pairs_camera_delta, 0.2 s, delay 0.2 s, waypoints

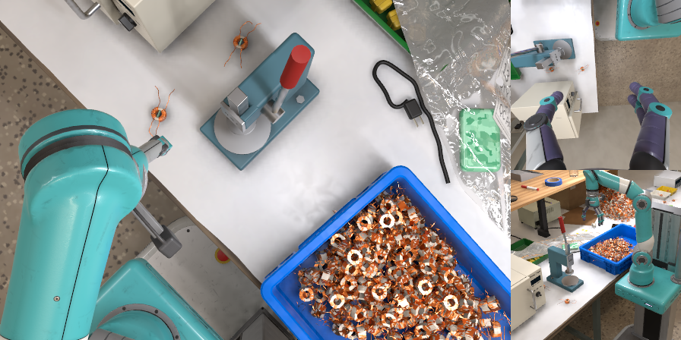R -139 13 640, -8 5 100, -71 69 -9, 88, tips 0 -52 123, 10 51 124, -10 51 124. Camera 1865, -1 -9 -100

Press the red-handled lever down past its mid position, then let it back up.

position x=+80 y=-29 z=+12 rotation rx=+10.3 ry=-13.8 rz=+4.0 grip=-26 thumb thumb_x=+0 thumb_y=+10 thumb_z=+0 index index_x=+0 index_y=-18 index_z=+0 middle middle_x=+0 middle_y=-18 middle_z=+0
